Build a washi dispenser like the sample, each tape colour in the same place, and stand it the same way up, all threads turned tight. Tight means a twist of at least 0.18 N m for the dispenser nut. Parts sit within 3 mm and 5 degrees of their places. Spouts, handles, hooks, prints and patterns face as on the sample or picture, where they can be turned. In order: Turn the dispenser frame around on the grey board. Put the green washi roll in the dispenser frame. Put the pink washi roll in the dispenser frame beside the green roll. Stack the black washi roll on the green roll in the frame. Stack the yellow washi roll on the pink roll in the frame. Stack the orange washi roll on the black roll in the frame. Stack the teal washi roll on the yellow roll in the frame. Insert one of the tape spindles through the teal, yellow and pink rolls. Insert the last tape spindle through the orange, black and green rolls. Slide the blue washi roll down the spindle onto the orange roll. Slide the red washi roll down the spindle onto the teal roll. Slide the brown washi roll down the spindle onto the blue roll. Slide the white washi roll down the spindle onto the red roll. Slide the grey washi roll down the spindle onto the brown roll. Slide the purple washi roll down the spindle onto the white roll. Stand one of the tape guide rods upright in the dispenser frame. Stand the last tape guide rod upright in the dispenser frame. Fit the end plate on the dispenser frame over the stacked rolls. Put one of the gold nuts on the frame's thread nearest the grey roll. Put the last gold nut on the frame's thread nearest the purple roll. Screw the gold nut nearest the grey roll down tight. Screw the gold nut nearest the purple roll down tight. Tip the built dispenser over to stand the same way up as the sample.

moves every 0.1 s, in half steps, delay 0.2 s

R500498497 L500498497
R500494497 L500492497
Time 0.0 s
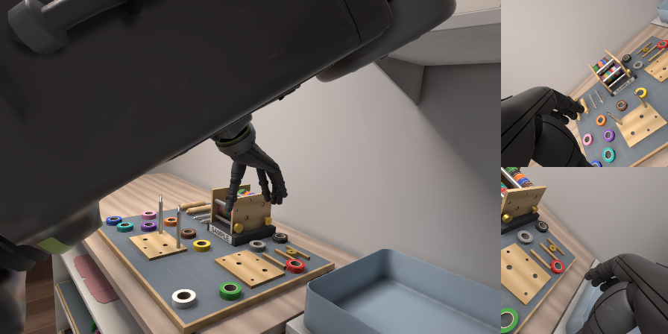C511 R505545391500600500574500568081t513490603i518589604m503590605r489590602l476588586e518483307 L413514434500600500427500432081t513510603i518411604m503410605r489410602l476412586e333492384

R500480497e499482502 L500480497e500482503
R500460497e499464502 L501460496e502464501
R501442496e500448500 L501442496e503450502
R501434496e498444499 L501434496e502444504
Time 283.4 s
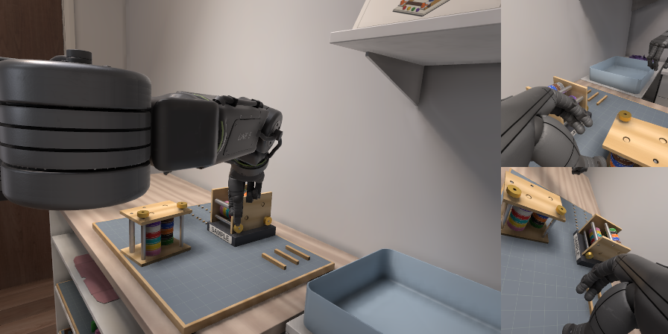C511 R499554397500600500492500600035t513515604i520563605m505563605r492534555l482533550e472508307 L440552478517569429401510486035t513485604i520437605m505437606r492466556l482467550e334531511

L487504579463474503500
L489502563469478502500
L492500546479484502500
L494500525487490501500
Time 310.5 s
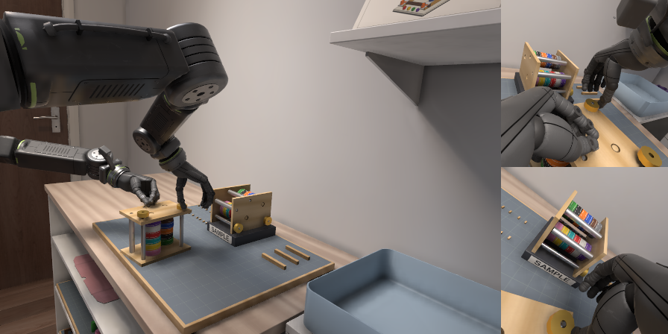C511 R469566448500600500589500545039t503516603i518568605m503569605r490569602l477571592e478490376 L442567448541546421411501454000t514464604i520456605m505461603r491465551l482466546e332537453

R470498490t512491500
R481498486t503504500
Rt499508500
Rt497508500
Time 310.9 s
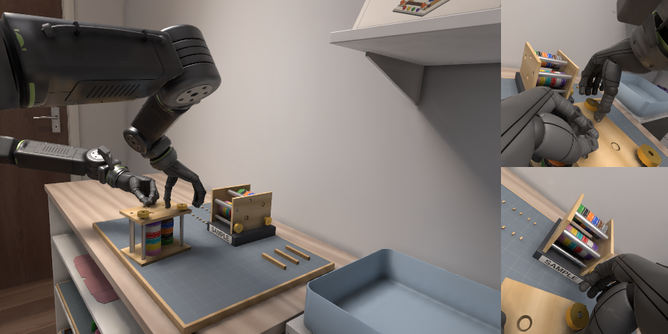C511 R463566448500600500589500545055t515501604i518568605m503569605r490569602l477571592e476490377 L441567448541546421411501454000t514464604i520456605m506459604r491465551l482466546e332537453

Rt498505500
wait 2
L498520496
R502502501500494500500t500504500i500495500m500496500r500496500l500496500
R502502501500482500500t500505500m500495500r500495500l500495500
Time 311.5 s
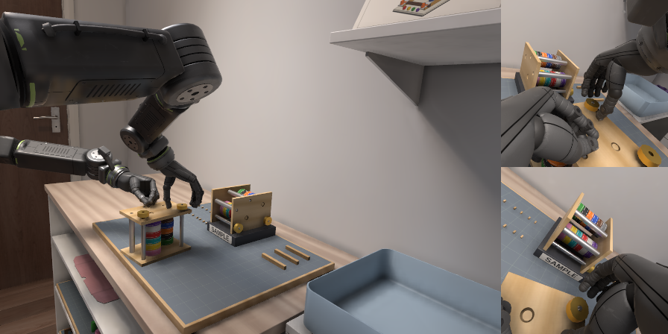C511 R463566447500600500589500545046t513509604i518568605m503569605r490569602l477571592e477490377 L442567448541546421411501454000t514464604i520456605m506459604r491465551l482466546e332537453

R502502501500458500500t500505500i500495500m500495500r500495500e519486481
R500500500500428500500t500504500i500496500m500495500r500496500l500496500e541496461
R500500500500400500500t500502500i500499500m500499500
R500500497500384500500t501515497i500492499m500496499
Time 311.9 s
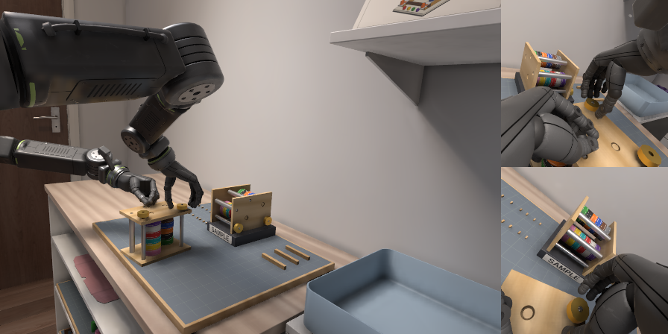C511 R463567448500600500583500556036t513514604i518563605m503564605r490564602l477566592e479489375 L442567448541546421411501454000t514464604i520456605m506459604r491465551l482466546e332537453

R501500498500376500500t500502500i500499500m500499500 Lt501496499
R501500496499374502500t501513497i500493498m500495499
R502500497500376503500t499495501i500503501m500501501 Lm499500501
R503498500503386502500
